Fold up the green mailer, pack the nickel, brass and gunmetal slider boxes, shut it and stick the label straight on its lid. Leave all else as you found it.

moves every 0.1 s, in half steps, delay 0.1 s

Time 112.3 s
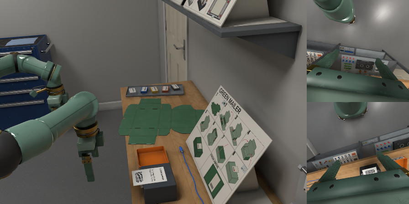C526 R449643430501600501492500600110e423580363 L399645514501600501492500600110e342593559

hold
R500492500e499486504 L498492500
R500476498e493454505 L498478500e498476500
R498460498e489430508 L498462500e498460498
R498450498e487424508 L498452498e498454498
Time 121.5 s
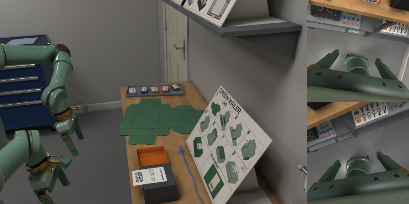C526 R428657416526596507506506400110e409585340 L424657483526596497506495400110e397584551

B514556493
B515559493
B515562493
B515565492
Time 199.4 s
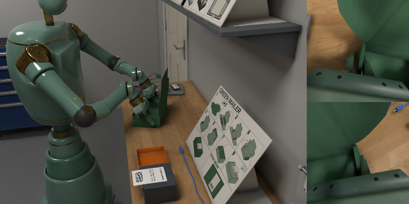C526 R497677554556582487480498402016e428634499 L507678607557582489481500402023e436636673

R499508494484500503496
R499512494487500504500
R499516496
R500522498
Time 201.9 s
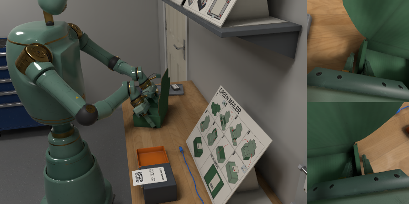C526 R497678552553582480482488402026e429634502 L506678607557582489481500402023e436636673

R497526496493500493500
R497526496
R497526496494500491492
R499526496494500489496
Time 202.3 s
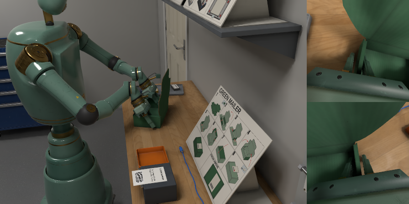C526 R497679552551584479482486403021e430634503 L506678607557582489481500402023e436636673

R499526496
R499526496
hold
R500526498496502487500
hold
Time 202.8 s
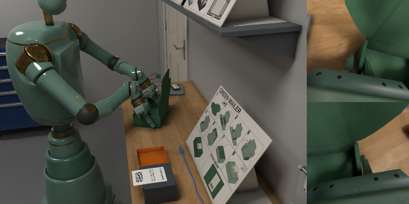C526 R497679552550584479483486403022e430634503 L506678607557582489481500402023e436636673

hold
R499524492496506487500
R498524488496512487495
R498524490493510485500
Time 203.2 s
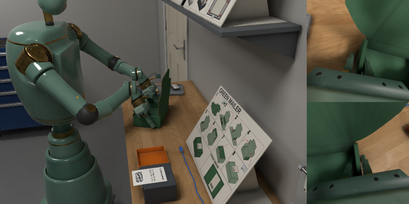C526 R497679552550584478480487403021e430634503 L506678607557582489481500402024e436636673

R501524492491506485492
hold
R500524490490504488500
hold
R500524490
R500524490490504488510
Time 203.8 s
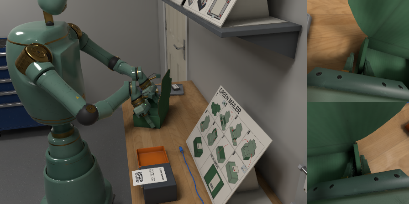C526 R497679552550584479479488403017e430634503 L506678607557582489481500402024e436636673

hold
hold
hold
R501524494494502487490
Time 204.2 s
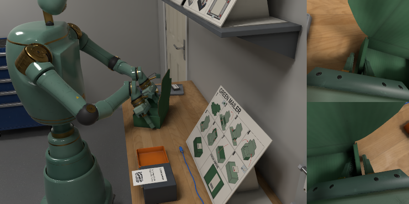C526 R496679551549584477478486403027e430634504 L506678607557582489481500402024e436636673

hold
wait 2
R501524492492504487500
hold
hold
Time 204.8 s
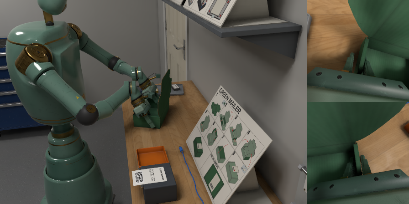C526 R497679552550584478479487403018e430634504 L506678607557582489481500402024e436636673

R501526492492504487506
R500526490492506487512
R501526492494506487500
hold
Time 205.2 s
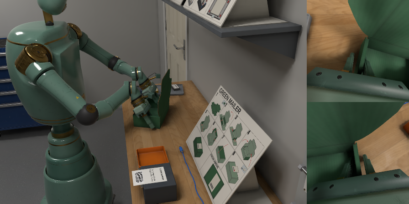C526 R496679551549584477477486404030e430634504 L506678607557582489481500402024e436636673

R501526496496502487500
R501524496
R501512496498502486500
R502500498504502485494
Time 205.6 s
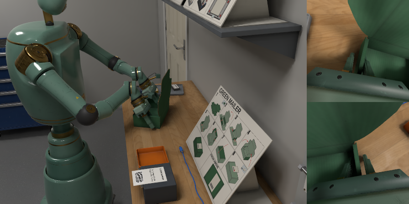C526 R496679551550584478477488403030e430634504 L506678607557582489481500402024e436637673

R502492502511502484500
R503490504515502483500
R501492504510500488500
hold
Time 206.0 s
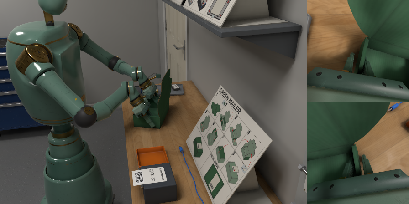C526 R497677552555582484475498403024e428635500 L507678607557582489481500402023e436637673

hold
hold
R503498493488500500508
R504498487474500504513
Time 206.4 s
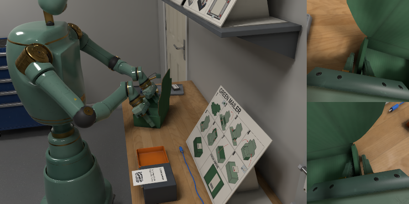C526 R497677552556581482475495403032e428634501 L507678607557582489481500402023e436636673

R502500489471500507500
R498504490473500507500
R497512492482500503500
R497522496492500501500
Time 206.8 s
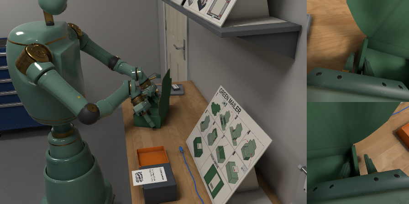C526 R497677550552579468476478405038e430634505 L507678607557582489481500402023e436636673

R497530496496502501500
R499534494496502499500
R499534494
R501532494
